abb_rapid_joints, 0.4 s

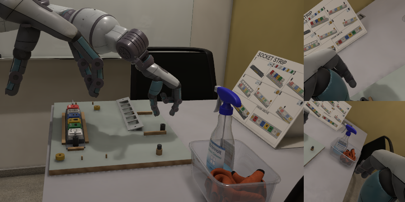R joints 110 70 -40 128 -104 98 -131, 613 -324 315, 0 0 -100, 100 0 0, 119, tips 21 -14 152, 30 130 154, 6 130 155. L joints 136 30 -107 80 68 -58 60, 960 101 100, 0 0 -100, -100 0 0, 19, tips 21 -31 153, 23 -85 155, 9 -54 93. Torso joints 275. Base. Camera 638 -946 487, 24 92 -31, 97 -24 5
T_ROB_R: MoveAbsJ [109.6,70.5,-39.7,128.3,-103.5,98.2,-130.5], vmax, fine, tool0;
T_ROB_R: g_MoveTo 119.0;
T_ROB_R: Set_thumb [21.3,-13.6,151.9];
T_ROB_R: Set_index [29.9,129.6,153.6];
T_ROB_R: Set_middle [5.7,130.3,154.5];
T_ROB_L: MoveAbsJ [135.9,30.2,-106.6,80.2,68.2,-57.6,60.2], vmax, fine, tool0;
T_ROB_L: g_MoveTo 18.5;
T_ROB_L: Set_thumb [21.0,-30.7,153.0];
T_ROB_L: Set_index [22.9,-84.8,154.6];
T_ROB_L: Set_middle [8.7,-54.5,93.0];
Set_torso [274.8];
Set_base [0.0,0.0,0.0];

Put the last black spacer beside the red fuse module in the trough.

T_ROB_R: MoveAbsJ [109.2,70.7,-39.8,128.5,-103.7,97.9,-130.5], vmax, fine, tool0;
T_ROB_R: Set_thumb [21.2,-13.5,151.9];
T_ROB_R: Set_index [30.0,129.5,153.6];
T_ROB_R: Set_middle [5.7,130.2,154.5];
T_ROB_L: MoveAbsJ [133.3,30.0,-108.1,79.9,65.6,-54.9,62.2], vmax, fine, tool0;
T_ROB_L: g_MoveTo 18.8;
T_ROB_L: Set_thumb [21.2,-30.7,153.0];
T_ROB_L: Set_index [22.9,-84.7,154.6];
T_ROB_L: Set_middle [8.6,-54.5,93.2];
Set_torso [277.6];
Set_base [0.2,0.0,0.0];
